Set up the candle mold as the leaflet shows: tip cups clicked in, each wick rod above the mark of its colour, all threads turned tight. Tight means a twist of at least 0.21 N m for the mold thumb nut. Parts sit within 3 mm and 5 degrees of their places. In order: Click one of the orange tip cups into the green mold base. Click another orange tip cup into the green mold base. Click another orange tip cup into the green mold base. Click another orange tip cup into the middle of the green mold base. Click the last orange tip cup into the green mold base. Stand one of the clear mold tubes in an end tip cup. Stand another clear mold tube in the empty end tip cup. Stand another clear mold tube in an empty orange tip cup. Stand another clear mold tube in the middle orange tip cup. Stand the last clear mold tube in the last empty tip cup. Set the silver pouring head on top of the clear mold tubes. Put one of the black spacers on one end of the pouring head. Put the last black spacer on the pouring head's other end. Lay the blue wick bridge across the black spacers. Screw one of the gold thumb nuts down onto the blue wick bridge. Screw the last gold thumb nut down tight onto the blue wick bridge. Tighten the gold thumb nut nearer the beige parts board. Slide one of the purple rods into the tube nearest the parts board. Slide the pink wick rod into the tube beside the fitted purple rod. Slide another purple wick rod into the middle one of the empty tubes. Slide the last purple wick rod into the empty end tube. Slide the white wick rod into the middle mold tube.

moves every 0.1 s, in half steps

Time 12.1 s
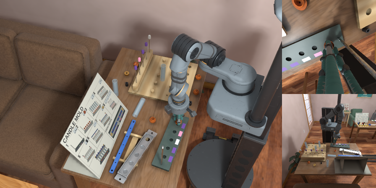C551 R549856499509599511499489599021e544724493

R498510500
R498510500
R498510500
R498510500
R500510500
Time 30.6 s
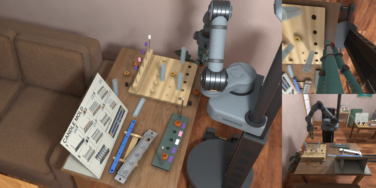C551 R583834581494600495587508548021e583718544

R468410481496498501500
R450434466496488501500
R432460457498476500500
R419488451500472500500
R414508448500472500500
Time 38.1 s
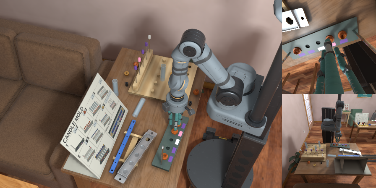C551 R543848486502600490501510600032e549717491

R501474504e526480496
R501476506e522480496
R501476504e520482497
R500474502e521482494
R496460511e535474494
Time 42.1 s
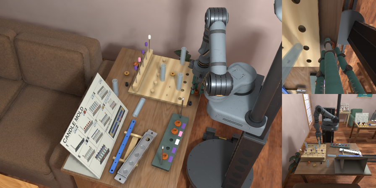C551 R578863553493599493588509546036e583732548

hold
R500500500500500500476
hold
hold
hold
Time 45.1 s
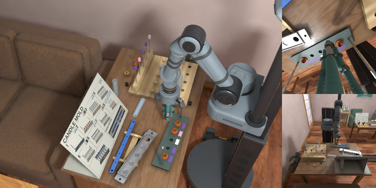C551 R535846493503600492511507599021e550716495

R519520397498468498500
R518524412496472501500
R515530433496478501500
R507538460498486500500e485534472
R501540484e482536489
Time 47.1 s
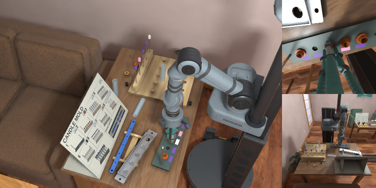C551 R539862475504600491491509599021e546730480

R500516500
R500516500
hold
hold
R500506500
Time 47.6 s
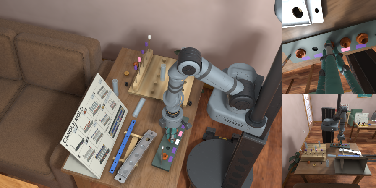C551 R539862475504600492491509599021e547730480

R500498500500500500500
R500496500
hold
hold
R500498500
R500500500500500500511
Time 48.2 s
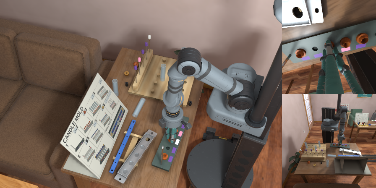C551 R539862475504600492491508599021e547730479

hold
hold
hold
R498496500
R500470500
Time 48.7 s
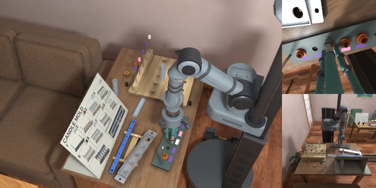C551 R539862475504600492491508599032e547730479

R500444500
R500440500
R500452500
R502474500
R502492500
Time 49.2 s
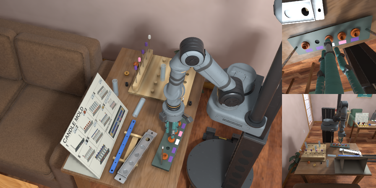C551 R539849475503600492491508599032e548717480

hold
hold
B500499501
B501491507
B503477518
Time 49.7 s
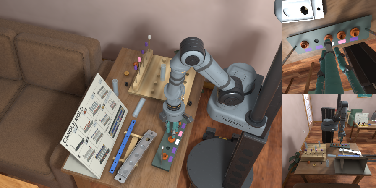C551 R540849475504600492489508599032e548717481

B505462530
B506451538
B505447541
B502449539
B500458533
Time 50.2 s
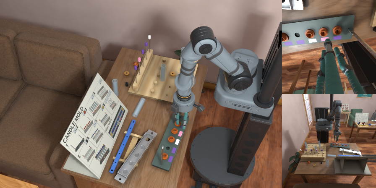C551 R554848489505600493475508597032e560717494

B500471524
B500487511
hold
hold
hold
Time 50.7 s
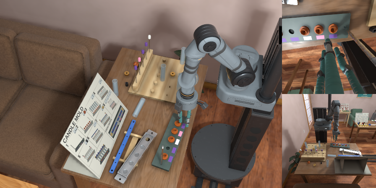C551 R556849491505600493472508596032e564717498

hold
hold
hold
hold
R483502495506508511500
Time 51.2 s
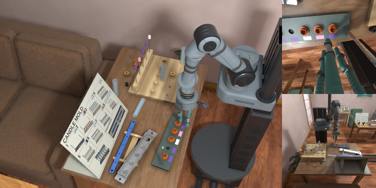C551 R556849491504600493473507596032e564717498

R468502491514516522500
R465498496518518523500
R465492506520518521500e508494462
R466488516519518519500e511494468
R473482519521518515500e503494469
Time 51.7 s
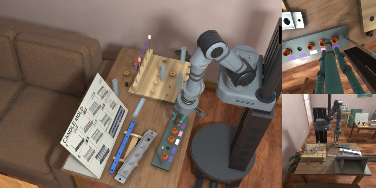C551 R546847493485598512491487599032e568716489

R479478520518520509500e499490480
R481478519515522506500e498490488
R483476519513522504500
R487474516510522500500
R490474512506522497500
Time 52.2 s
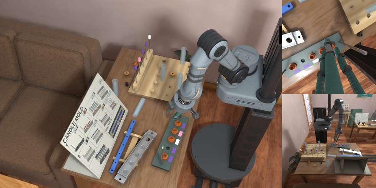C551 R542840498485595528511474596032e567714486

R489474510503522495500
R488474510499522492500
R487472508493522493500
R485470509489520494500
R482468511487520492500
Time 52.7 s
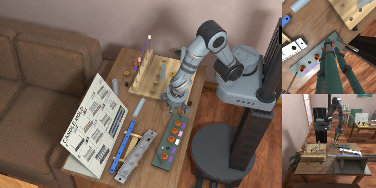C551 R538832500497597525529477593032e567710495

R476466516485518492500
R473462521483518495500
R471456531479518497500
R470454541480518499500
R471450556480516503500
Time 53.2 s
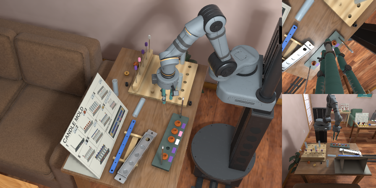C551 R530820509502600507545493589032e568705512

R471452566483516505521
R472470574488522502500
R471490578496528499500
R465498583498534498500
R463498591498536500500
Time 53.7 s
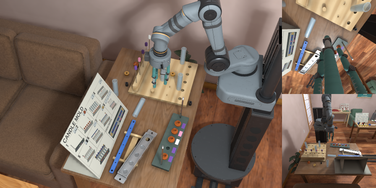C551 R521814530501600498566501575053e568703527

R463496595498536500500
R463496595498536498500
R461498596500538498500
R461498594500538500500
R461496596498538500500
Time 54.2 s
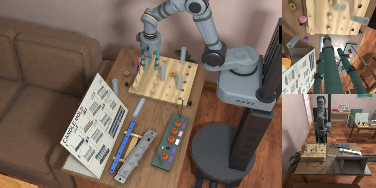C551 R511813556501600495588501547053e558706542

R463496595498536500500
R463498593498536500500
R463498591498536500500
R461496594498536500500
R463496593498536500500
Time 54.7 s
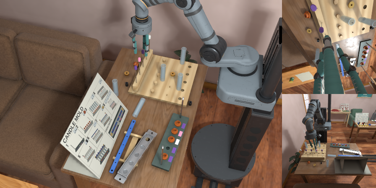C551 R500812582500600492599501513053e548713560

R464500587498538500500
R467504581498538502500
R473512567498536502500
R477520555498534500500
R478536550500524500500
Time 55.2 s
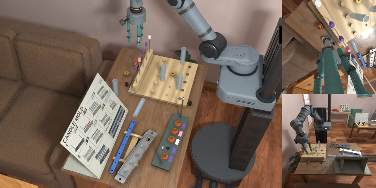C551 R492815602498600490598500479053e541723576

R478552550500512502500
R482568539
R488580526
R494586511
R497588505502500502500
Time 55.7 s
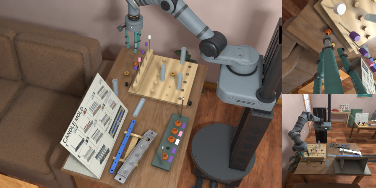C551 R489836610498599490597500475053e535737585

R500590500
R500586498
R500574498
R500556498
R500530500
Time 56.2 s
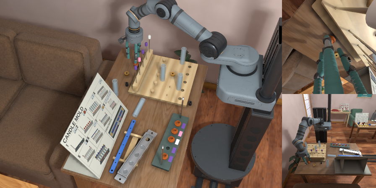C551 R489856609498599490597500475053e530748588

R500508500
hold
hold
R500514498
R497530496
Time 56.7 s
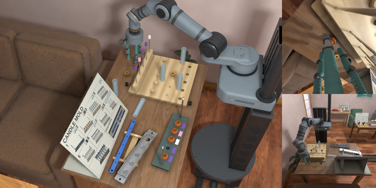C551 R489858609497600491597500475053e530750588

R497534496
R497532496
R497530496
R499528496
R500516498
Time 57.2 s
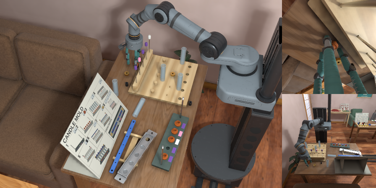C551 R489867608498600490597500475053e528756588

hold
hold
R502498500502500500477
R500500500
hold
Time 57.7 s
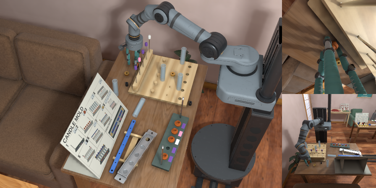C551 R489867608497600491597500476043e528756588

hold
hold
hold
hold
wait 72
R500466500
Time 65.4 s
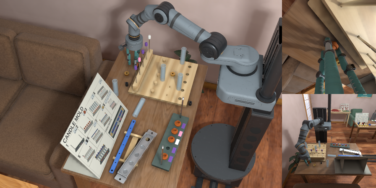C551 R489867608497600491597500475039e528756588

R500428500
R502404500
R502398500
R502396500
R502394500
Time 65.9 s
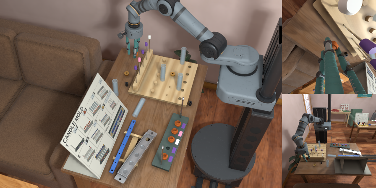C551 R489845608497600492597501475039e533739584

R502394500
R502392498
R505394491
R507400481498498500500
R514420463499492504500
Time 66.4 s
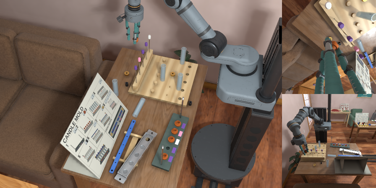C551 R490813606496600492597502476039e540726580

R521444446497486509500
R526472435498478512500
R526494429497472517500
R529512420497470519500e549460439
R534522413497470519500
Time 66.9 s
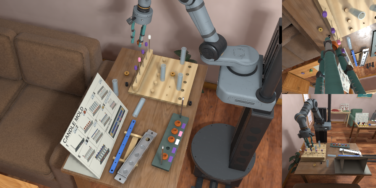C551 R497806588483598488599516497039e553712566

R537528405499470518500
R537530405499470518500
R537532405497470521500
R538530402497470521500
R538530402497470519500
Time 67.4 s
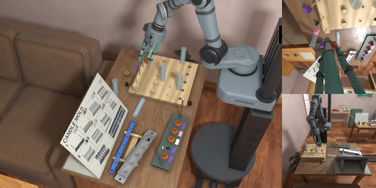C551 R507815562468593480590536524039e565705552

R537530405497470519500
R536532411497470519500e503506467
R533532419499470518500e497516468
R527534431499470520500e495528485
R520534448499472518500e494532499
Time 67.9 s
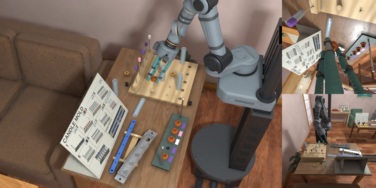C551 R516823538458585468571553546039e566708544

R516536461500480512500e494532501
R515538467501490506500e493532497
R511542472500496502500e493532495
R510544476
R507548483
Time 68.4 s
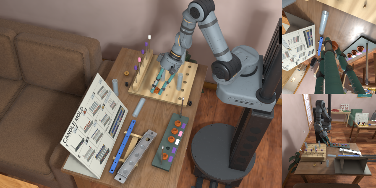C551 R519835528456582463563558552039e563717545

R506548489
R507550491
R503550493
R502552498
R500552500
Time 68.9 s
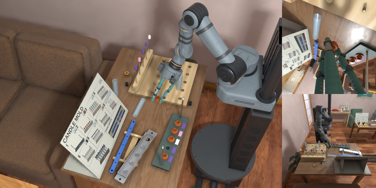C551 R520849526456582463563558553039e559730548

R500550500
R500550500
R500548500
R500540500
R500522500
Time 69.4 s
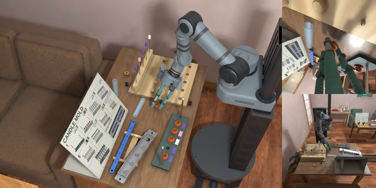C551 R520862526456582463563558552039e555743551

hold
R502500500
hold
hold
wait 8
R500502500
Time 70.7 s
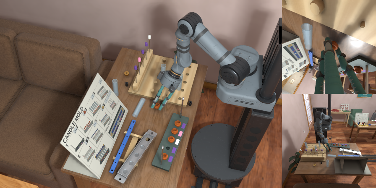C551 R520863526456582463563557553039e555744551

R500508500
R498510500
R498510500502500500500
R500512500
R500500500500500500500
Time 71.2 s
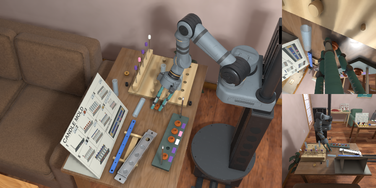C551 R520865526456582464563557553039e555745551

hold
hold
hold
hold
hold
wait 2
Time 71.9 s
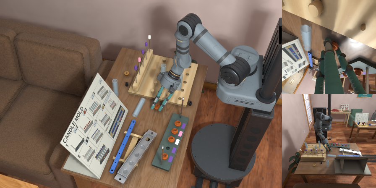C551 R520865526456582463563557553039e555745551

hold
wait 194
R500500500500500500514
hold
hold
hold
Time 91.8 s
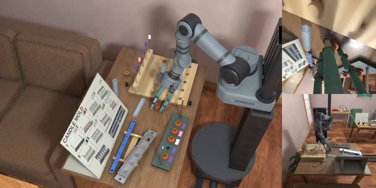C551 R520865526456582463563557553053e555745551

hold
hold
R505492503
R516468513
R523450518502498500483
R516450511506490497500
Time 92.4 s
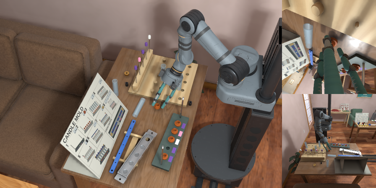C551 R522860528456582464563557553053e558739552

R504462501510482496500
R498482498513474496500
R498496498517468495500
R498500498517468493500
R498500498517468493500
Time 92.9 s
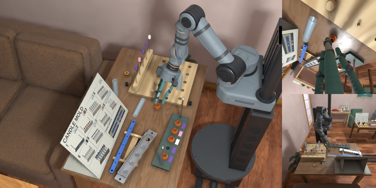C551 R524854528469589466549545575036e555730546

R498500498517468495500
R500502498517468495500
R498502498517470495500
R498502498517470495500
R497502496517468495500
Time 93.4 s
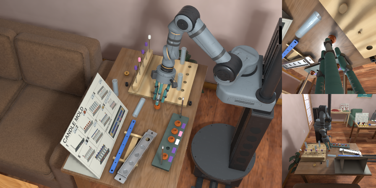C551 R523854528483595474525529592036e549727540

R498502498517468495500
R498502498517468493500
R500502498517470493500
R498502500519470495500
R498502500517470495500
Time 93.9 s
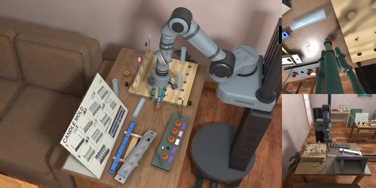C551 R523855528494599486500514599036e541724533

R500502498512476496500
R500502498508484497500
R500500498508486497500
R500500498508486499500
R498508498506488499500
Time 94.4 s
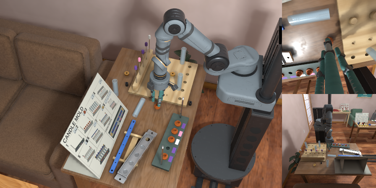C551 R523855528499600497479502598036e535723530

R497516494506488497500e479514495
R499514494e482512499
hold
hold
hold
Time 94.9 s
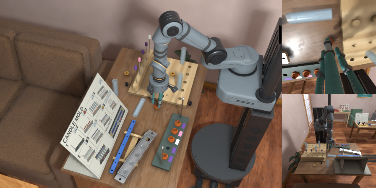C551 R523858528500600500474500597036e531725529

hold
hold
R495512505500498500500
R493522507e492524515
R497526505
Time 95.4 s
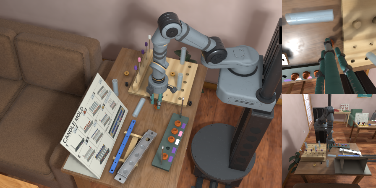C551 R522859528500600500473500596036e530728530

R501526504
R502516500
hold
hold
R498500500498500500476
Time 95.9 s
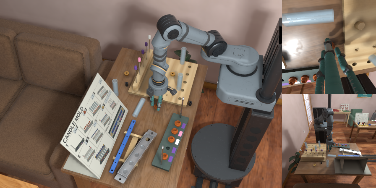C551 R522864529500600500473500596036e530731531

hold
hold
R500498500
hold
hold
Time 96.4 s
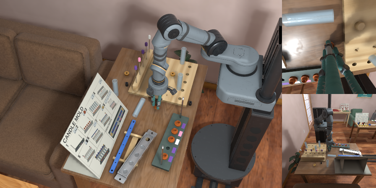C551 R522864529500600500473500596021e531731532

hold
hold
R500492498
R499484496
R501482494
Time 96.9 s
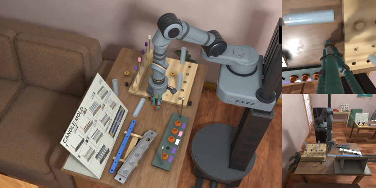C551 R522862528500600499473501596021e531729532

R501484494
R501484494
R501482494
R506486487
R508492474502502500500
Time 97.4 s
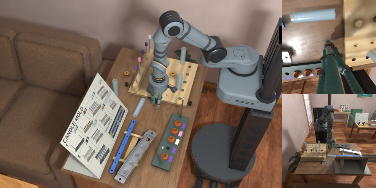C551 R522857526500600499473501596021e532725529

R508494466502504500500
R508494462502504500500
R506494463502504498500
R508494452502504498500e517496457
R510492427500506500500e534496437
